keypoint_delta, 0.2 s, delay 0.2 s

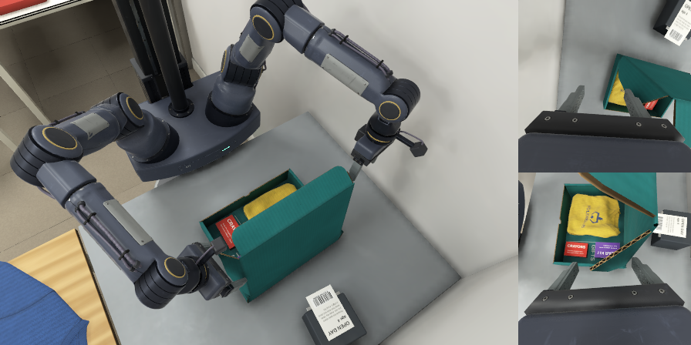R -73 768 206, 41 84 36, 66 0 -75, 100. L 267 708 439, -5 100 -8, -73 -9 -68, 74. Base. Camera 985, 0 86 51, 100 0 0

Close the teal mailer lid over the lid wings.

R500500500503500497497500504 L521496478498497486469501525 B500500500
